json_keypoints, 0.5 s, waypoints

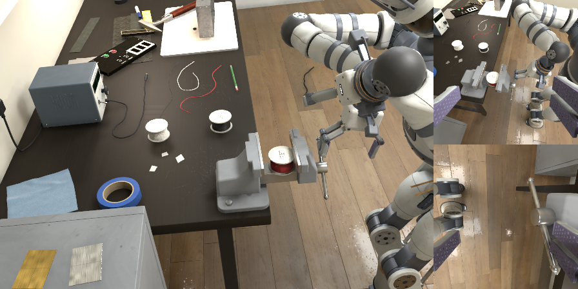R 242 27 817, 25 2 -97, 97 2 25, 120. L 321 224 1137, 12 -77 -63, -98 -17 3, 120. Camera 527 970 1639, 3 -78 -62, -99 4 -10
{"right": {"points": [212.3, 24.9, 932.9, 174.1, 25.8, 799.3, 309.7, 28.4, 833.9]}, "left": {"points": [307.2, 316.8, 1212.5, 252.5, 212.1, 1139.3, 390.3, 236.5, 1135.3]}}

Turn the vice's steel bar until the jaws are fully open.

{"right": {"points": [211.4, -15.3, 906.9, 173.0, -15.3, 773.4, 308.7, -14.9, 807.7]}, "left": {"points": [307.4, 315.4, 1212.5, 252.7, 210.9, 1139.1, 390.4, 235.3, 1135.0]}}
